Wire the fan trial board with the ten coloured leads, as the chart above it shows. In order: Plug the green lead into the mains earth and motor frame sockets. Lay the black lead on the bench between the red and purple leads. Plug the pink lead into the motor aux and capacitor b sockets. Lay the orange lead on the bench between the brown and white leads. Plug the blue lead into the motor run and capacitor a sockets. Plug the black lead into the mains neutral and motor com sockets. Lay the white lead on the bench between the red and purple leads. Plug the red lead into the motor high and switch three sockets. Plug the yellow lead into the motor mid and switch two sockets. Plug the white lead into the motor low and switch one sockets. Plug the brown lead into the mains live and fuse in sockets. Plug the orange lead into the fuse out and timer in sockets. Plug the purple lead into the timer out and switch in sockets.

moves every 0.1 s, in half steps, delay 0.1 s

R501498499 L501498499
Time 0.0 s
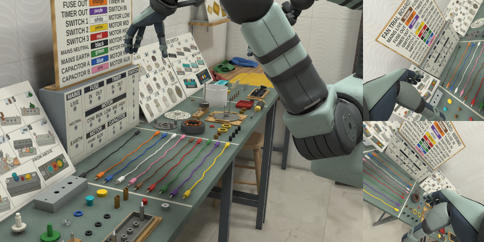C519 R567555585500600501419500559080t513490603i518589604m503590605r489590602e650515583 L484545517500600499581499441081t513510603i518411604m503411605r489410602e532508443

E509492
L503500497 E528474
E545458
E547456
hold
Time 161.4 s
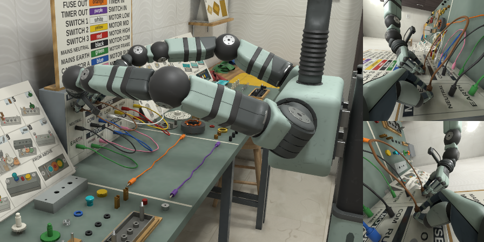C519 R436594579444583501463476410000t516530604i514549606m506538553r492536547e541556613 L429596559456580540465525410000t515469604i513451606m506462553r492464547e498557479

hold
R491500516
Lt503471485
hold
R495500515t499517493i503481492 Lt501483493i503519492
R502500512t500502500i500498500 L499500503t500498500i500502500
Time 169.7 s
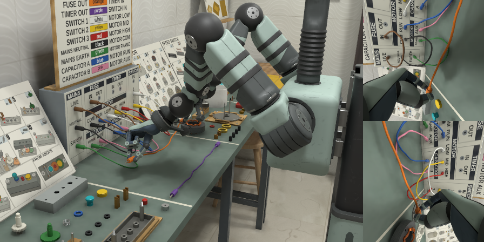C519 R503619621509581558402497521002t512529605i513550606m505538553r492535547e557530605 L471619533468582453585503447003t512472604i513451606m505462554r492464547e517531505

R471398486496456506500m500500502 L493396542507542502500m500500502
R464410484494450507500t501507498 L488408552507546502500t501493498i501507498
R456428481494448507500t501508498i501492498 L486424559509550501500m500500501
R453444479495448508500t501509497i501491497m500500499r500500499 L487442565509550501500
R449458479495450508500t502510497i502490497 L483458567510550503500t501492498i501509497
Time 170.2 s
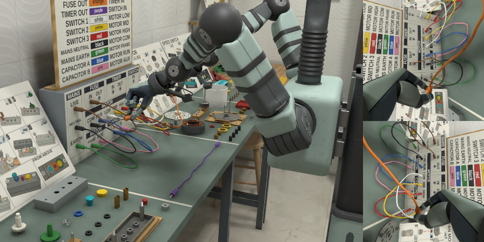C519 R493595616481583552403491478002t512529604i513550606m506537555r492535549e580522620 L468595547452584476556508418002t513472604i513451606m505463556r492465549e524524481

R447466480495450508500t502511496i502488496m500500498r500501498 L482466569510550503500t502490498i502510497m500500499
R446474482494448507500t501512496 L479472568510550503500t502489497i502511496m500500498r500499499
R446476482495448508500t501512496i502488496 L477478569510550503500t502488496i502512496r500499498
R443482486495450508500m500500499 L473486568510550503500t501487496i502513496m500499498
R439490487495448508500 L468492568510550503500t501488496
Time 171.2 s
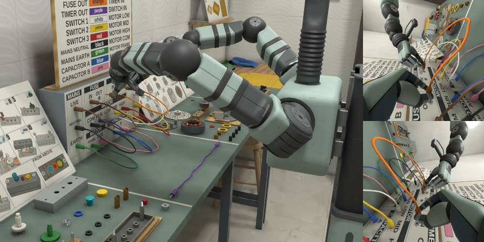C519 R459591609442581506459477411001t512530604i514549606m506538553r492536547e567543637 L451592585455582535472524407002t513471604i513452606m505462553r492464547e504544485

R487518501499488503500 L489520511503512501500
R497508499t502510497i501489497 L497508503t502490497i502511497m500500499
Rt502507498i500493498 Lt501493498i501507498
Rt502505498i500494498m500500501r500499501 Lt501494498i501506498m500501501r500500501
Rm500500502r500499502 L501500497502500499500m500501502
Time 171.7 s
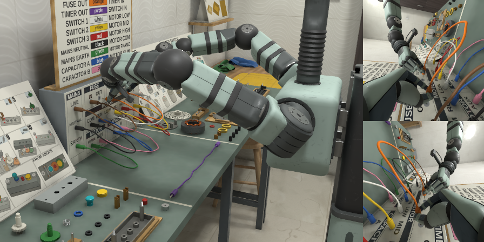C519 R456594609440580500467476409001t513529604i513550606m506538553r492536547e561550637 L448595587457581539464525410002t513471604i513451606m505462553r492464547e501550490

Lm500501503r500501502
Rm500500502
R502498499501500502500
R496500500501500504500 L501500502500498504500
R491500499501500504500 L496500506
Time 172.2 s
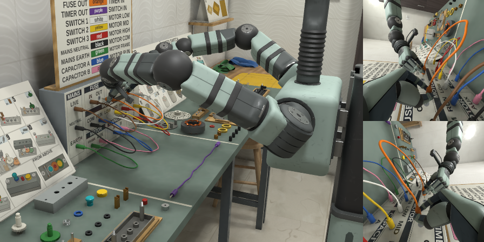C519 R455594609440580501467476409002t513529604i513549606m506537555r492535549e561550637 L448596587457581540464525410002t513471604i513451606m506463556r492465549e500550490

R489500500 L494500507501500504500
R492500501 L493500505
R493500503 L493498503
R496498501 L494498502
R498498501
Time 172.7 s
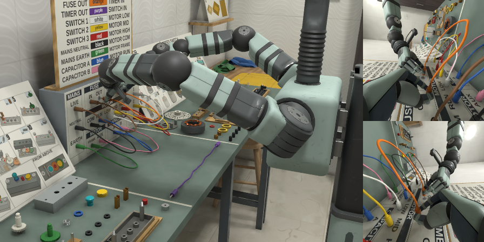C519 R452595610439579501467476409002t513529604i513549606m506537556r492535549e559551636 L446596589455580540464525410002t513471604i513451606m506463556r492465549e500551492

L501498497
Rt500506499
hold
hold
hold
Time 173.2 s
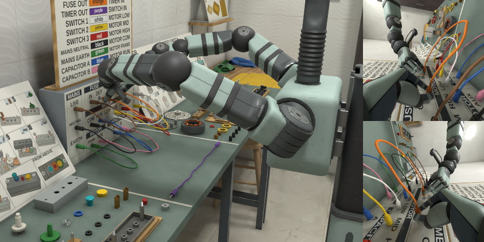C519 R452594610439579501467476409002t513529604i513549606m506537556r492535549e558551636 L446596589455580540464525410002t513471604i513451606m506463556r492465549e500551492

hold
R502496499499502498500t500508498i501492498 L500498500t501492498i501508498
R500496500499502496500t500511497i501490497m500500499 L497498499t502489497i502511497m500500499r500500499
R498496501m500500498r500500499 L497500499m500500498r500499499
R496500501i502489496r500501498 L496500500500498500500t501489497i502511496r500499498
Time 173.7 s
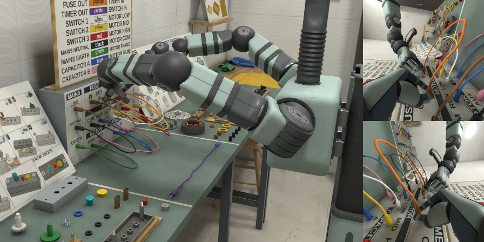C519 R452594610440580501466476409001t513529605i513549606m506537555r492535549e558551636 L445596589455580540464525410001t513471604i514451606m506463555r492465549e500552492

R494500502t500512496i502488496 L496500501m500499498
R494500502t501514495i503486495m500500499 L494500502t500488496i501512495
R494500502t501516494i503484494 L494500500t501486495i502514495
R493500503t501518493i503482493 L492500501t501484494i502516494
R493500503t501520492i502480491 Lt501482493i503518493
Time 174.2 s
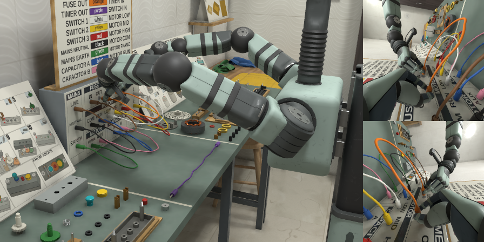C519 R451594610440580501466476409001t514530604i515549606m506538553r492536547e557552635 L444596589455580540465525410002t514471604i514451606m506462553r492464547e500552493

Rt501521491i501478490 L492500501t501481492i504521491
R496500500 Lt501479491i504522490
L497500499
hold
hold
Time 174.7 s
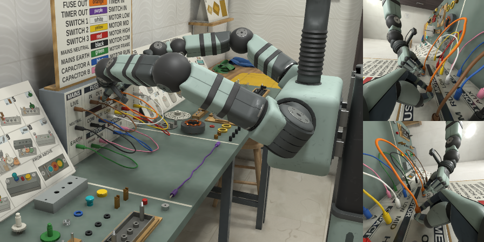C519 R450594611440580501466476409000t513530604i513549606m506538553r492536547e556553635 L443596590455580540465525410001t514470604i514451606m506462553r492464547e499553494

hold
hold
L493500498
R500500504t503528485i506471484 L489500498t502472486i505530484
Rt504530484i507470483 L487500499t503471484i506531482
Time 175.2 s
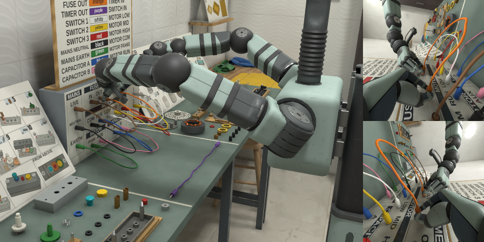C519 R450594611440580501466476409000t513530604i513549606m506538553r492536547e556553634 L443596589455580540465525410001t514470604i514451606m506462553r492464547e499553494

Ri507469482 L483500500t503470484
L481500501i506532482
L478500500
L478500500
L482500498
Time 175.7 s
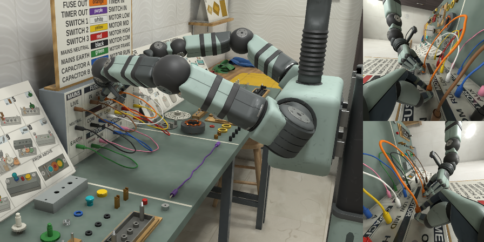C519 R450594611440580501467476409000t513531604i513549606m506538553r492536547e556553634 L441596590456580540464525410000t515469604i514451606m506462553r492464547e499555496

R498500505 L482500498
R496500506 Lt500471485i506533481
R492500507 L489500498
R488500509 L492500501
R485500512 L496502501
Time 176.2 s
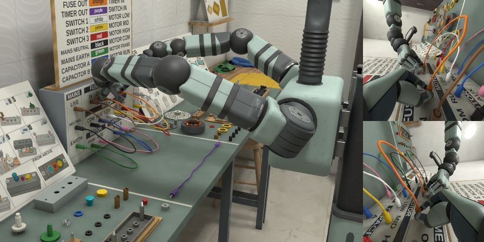C519 R450594611440580500467476409000t514531604i513549606m506538553r492536547e555554634 L441596590455580540464525410000t516469604i514451606m506462553r492464547e499555497

R482500514500502500500 L499502503
R481500516
R482502515
R488502513t499529485
hold
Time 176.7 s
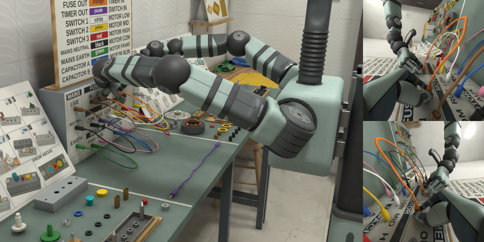C519 R448594612441581500467476409000t517531604i513549606m506538553r492536547e553555633 L442596590455580540465525410000t514469604i514451606m506462553r492464547e499554497

hold
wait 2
R499502509t498519492i504479491 L498500501t500482493i503521491
R505502507t500503499i501496499 L500500500t500497499i501504499
R505500507t500499500i501500500 Lt500501500i499500500
R506496504t501499500i501500500 L502498499i499499500
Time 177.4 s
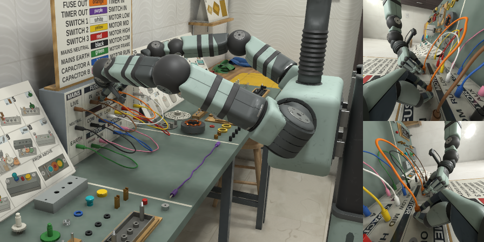C519 R448594612440580500467476409000t516531604i513550606m506538553r492536547e554555633 L441596590455580540465525410001t515470604i515451606m506462553r492464547e499554496

R515480501502504499500t501499500i500499499 L513480495498498501500t499501500e502492489
R530460495502508499500t500498500i499499499e530468510 L528458483498494501500i500500499e511472472
R558442488501522497500t500496500i499502499 L547438460497480499500t500503499i500497499
R580438484502536495500t498493500i499506499m500499504r500499503 L560436440495464498500t499506500i499493499m500500503r500501503
R583454487506544493500t497495501i499504500r500498505 L561450431493456498500t499505500i499494500m500501505r500502505
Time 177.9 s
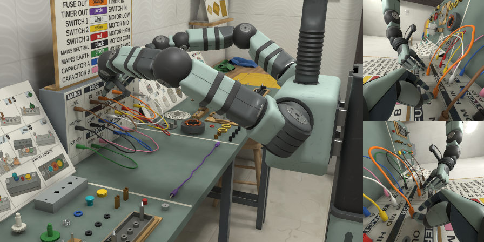C519 R454587612442581506459477412003t517529604i513552606m506538553r492536547e562546636 L445589587452580535471524407004t514472604i514449606m506462553r492464547e502547489

R576476492506548493500t497496500i500502500m500498504r500498506 L552472428492452497500i499497500m500503505r500502506
R565492496505550492500m500500505r500499505 L540488431492450495500m500501505r500501505
R562496500505550492500 L535492435490450497500i500501500m500499503
R564496499505550492500t499500500r500500502 L535494435490450497500m500499503r500500502
R566496498506550493500m499500502 L539494434490450497500
